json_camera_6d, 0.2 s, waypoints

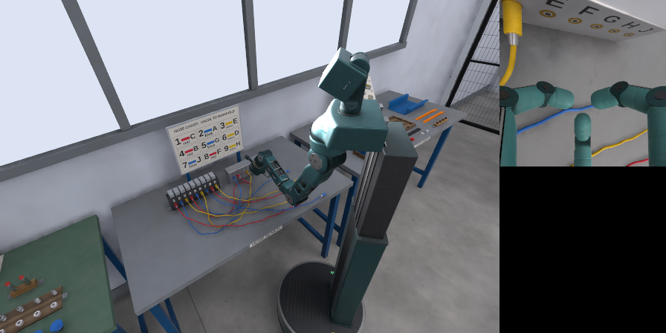R 78 32 1510, 27 27 93, 93 -34 -17, 22, tips 0 -19 136, 16 9 136, -17 10 137. Base. Camera 1030, -8 -78 -62
{"arm": {"position": [0.078, 0.032, 1.510], "rotation": [-0.269, -0.902, 0.337, 0.926, -0.339, -0.168], "gripper": 0.022, "thumb": [0.000, -0.019, 0.136], "index": [0.016, 0.009, 0.136], "middle": [-0.017, 0.010, 0.137]}, "base": [0.000, 0.000, 0.000]}

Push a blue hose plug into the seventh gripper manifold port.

{"arm": {"position": [0.102, 0.028, 1.516], "rotation": [-0.137, -0.923, 0.359, 0.926, -0.248, -0.284], "gripper": 0.022, "thumb": [0.000, -0.019, 0.136], "index": [0.016, 0.009, 0.136], "middle": [-0.017, 0.010, 0.136]}, "base": [0.000, 0.000, 0.000]}
